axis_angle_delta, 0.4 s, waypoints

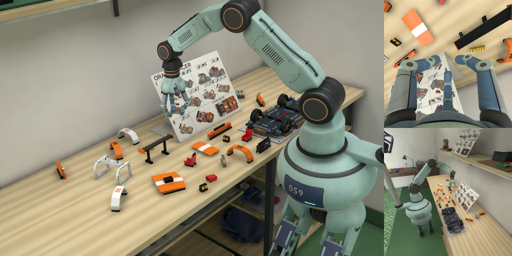R 74 -563 167, 0 0 -100, 44 -90 0, 35, tips 0 -26 146, 22 12 147, -22 12 146. Base. Camera 1217 626 928, -64 -62 -45, -67 74 -5

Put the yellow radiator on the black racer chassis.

position: 2.5 -2.4 -2.3; rotation: 0.00 0.00 1.00 37.8; gripper: 3.5; thumb: 0.0 0.0 0.0; index: 0.0 0.1 0.0; middle: 0.0 0.1 0.0
base: 0.0 -0.1 0.0
